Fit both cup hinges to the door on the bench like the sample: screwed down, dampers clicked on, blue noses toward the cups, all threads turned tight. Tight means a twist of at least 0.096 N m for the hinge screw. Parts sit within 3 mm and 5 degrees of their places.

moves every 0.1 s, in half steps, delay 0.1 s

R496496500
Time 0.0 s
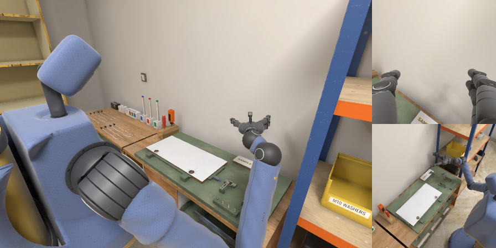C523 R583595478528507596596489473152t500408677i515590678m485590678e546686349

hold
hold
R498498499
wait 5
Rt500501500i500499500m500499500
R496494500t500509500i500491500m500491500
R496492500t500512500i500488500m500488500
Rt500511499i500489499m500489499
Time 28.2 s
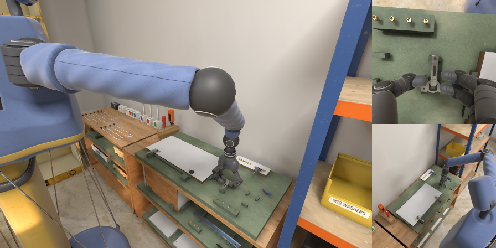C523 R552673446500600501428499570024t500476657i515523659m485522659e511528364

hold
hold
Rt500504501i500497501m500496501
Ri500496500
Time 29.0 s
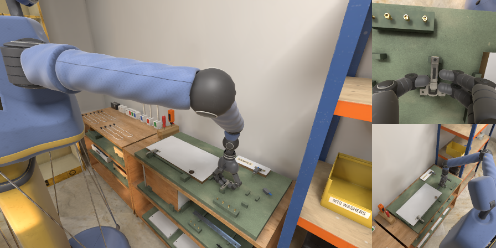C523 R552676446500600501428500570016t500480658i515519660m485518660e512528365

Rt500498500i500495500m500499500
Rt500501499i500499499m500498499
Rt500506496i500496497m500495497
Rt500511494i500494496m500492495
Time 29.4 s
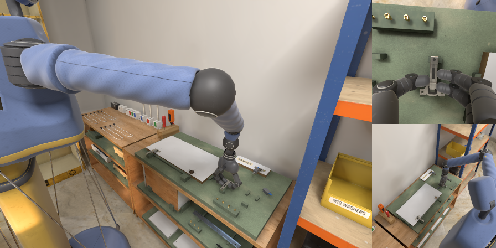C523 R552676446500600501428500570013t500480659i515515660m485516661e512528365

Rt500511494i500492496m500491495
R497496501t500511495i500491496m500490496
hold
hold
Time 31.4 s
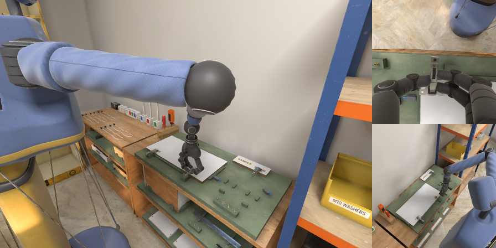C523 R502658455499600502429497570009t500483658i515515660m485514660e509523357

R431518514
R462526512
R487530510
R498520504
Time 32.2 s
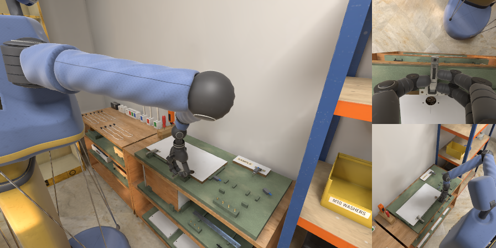C523 R488666458497600503429496570009t500483658i515515660m485514660e511529363

hold
hold
hold
R513498514
R529500530501498498500t500510495m500490494e507498525
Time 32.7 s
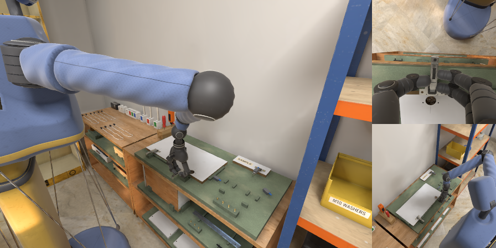C523 R488666459497600503429495570009t500483658i515515660m485514660e511529363

R537502540e509500530
R538502543503498499500e507500529
R534504536
R527508529
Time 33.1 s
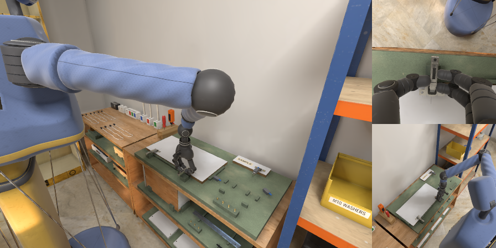C523 R496667467497600504428495569009t500483658i515515660m485514660e513529369

R514514517
R506520507501500498500
R499520502
R497516501
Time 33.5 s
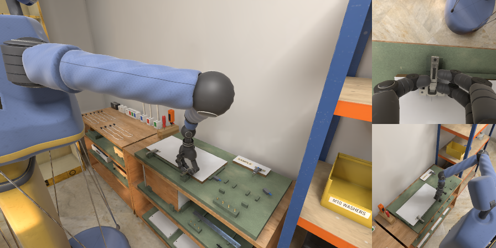C523 R500671470498600505428495569009t500483658i515515660m485514660e513531373

R497512501
R497512501
R499508502
hold
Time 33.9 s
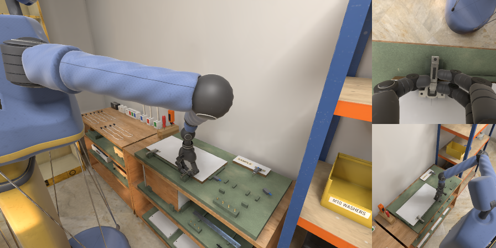C523 R499674470498600505428495569009t500483657i515515660m485514658e513533373

hold
Rt500505498i500495497m500495498
R501502503t500500501i500499500m500499500
Rt500498500i500501500m500501500
Rt500497500i500503500m500502500
Rt500497499i500504500m500504500
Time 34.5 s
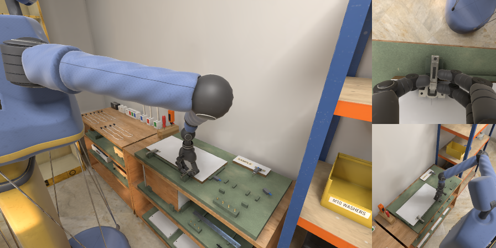C523 R500674470498600505428495569012t500481658i515516660m485515659e513533373

Rt500494500i500507500m500507500
Rm500507501
Rt500497501
Rt500498501i500503500m500504501
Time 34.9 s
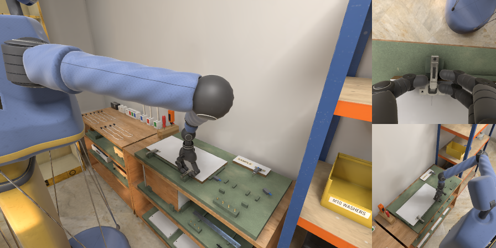C523 R500674470498600505428495569023t500476658i515522660m485521659e513533374

Rt500498501i500503501
Ri500502500
hold
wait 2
R498474499500498500500
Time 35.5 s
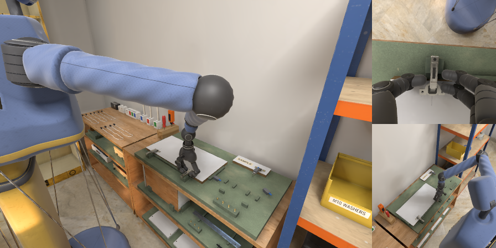C523 R500674470498600505428495569030t500473659i515525660m485525660e513533374

R500452496500496500500t500505500i500496500m500496500e500472485
R513446480499482497500t500506500i500495500m500495500
R528452460499466497500m500495500
R543460440499452497500t500504500i500495500m500495500
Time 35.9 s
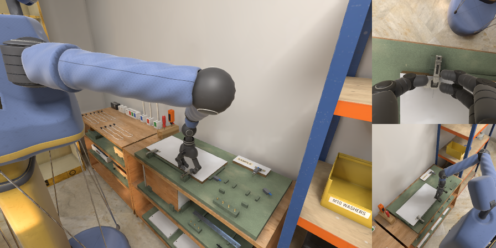C523 R502666467498600505422496562022t500478659i515522660m485521660e513528371

R552468429499444497500e483466434
R556476424497440497500t500498500i500499500m500499500e482468440
R556484424497438497500t500500499i500499500m500499500e482474446
R556492424497438497500t500502500i500499500
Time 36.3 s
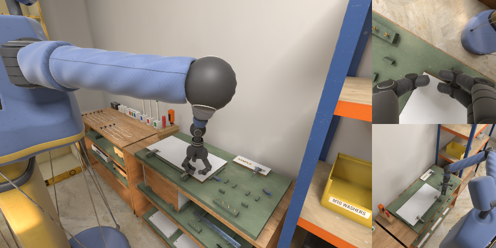C523 R513660452499600503403498526017t500479659i515518660m485518660e510521357

R557496422497438497500t500501500
R557500422497436497500t500501500m500499500
R556504424497436497500t500501500
R551508431497442497500
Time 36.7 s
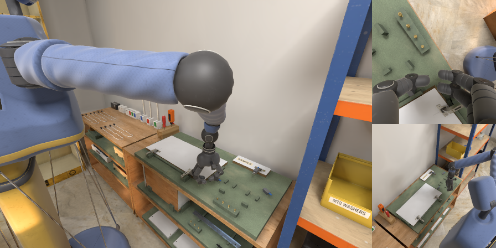C523 R526660435499600502402500480014t500480659i515517660m485517660e505517346

R543510440497450497500e481516464
R529518458499466497500e488518477
R514526478498482499500e497518497
R505530493e506516511
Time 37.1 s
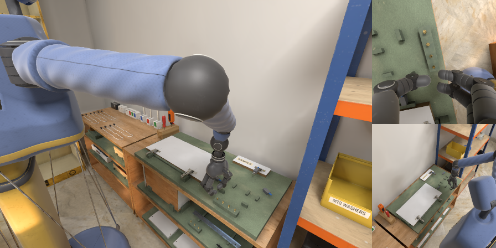C523 R534664424500600501413500451013t500481659i515517660m485517660e501519339

R498530499e506512511
R496520500501500498500
hold
hold
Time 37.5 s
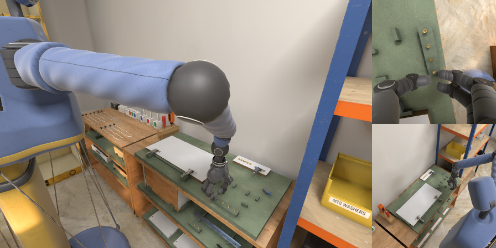C523 R535670424500600500414501449013t500481659i515517660m485517660e502521340

hold
hold
hold
hold
hold
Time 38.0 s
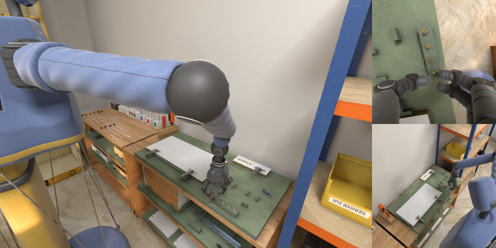C523 R535670424501600501414501449013t500481659i515517660m485517660e502521340

R498506499
R498516499
R498520499
R497518501
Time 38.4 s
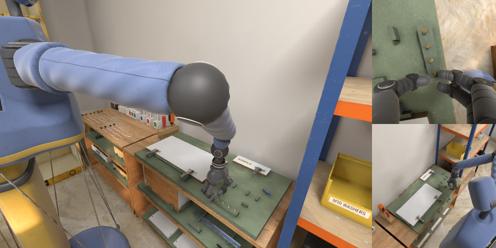C523 R535672424500600500414501449013t500481659i515517660m485517660e502522341

R497516501
R497512501
R498506499
hold
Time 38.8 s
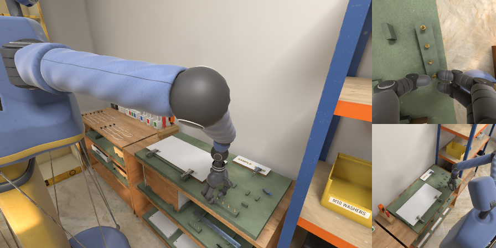C523 R535676424500600500414501449013t500481659i515517660m485517660e503524342

hold
Rt500505500i500495500m500495500
hold
Rm500495500
Rt500503500i500495500m500495500
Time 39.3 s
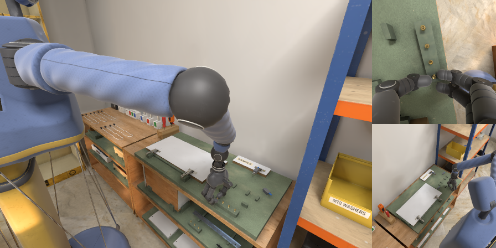C523 R535676423501600501414501449007t500485658i515514660m485514660e503524342

Rt500503500m500495500
Rt500501500i500500501m500495500
Rt500499500i500501500m500501500
Rt500499499
